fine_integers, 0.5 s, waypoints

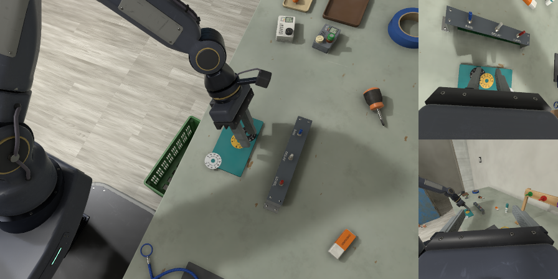R 383 -37 337, 48 86 -15, 88 -48 3, 110. L 420 477 36, 50 -23 -83, 5 -95 29, 32. Camera 516 232 677, -25 29 -93, 88 46 -9
38294,-3722,33729,-17002,-10391,-14877,11000,42035,47726,3608,27652,1853,7305,3165

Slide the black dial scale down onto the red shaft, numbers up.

38334,-3715,33712,-16995,-10385,-14890,11000,41726,47566,2530,27292,2000,7142,3165
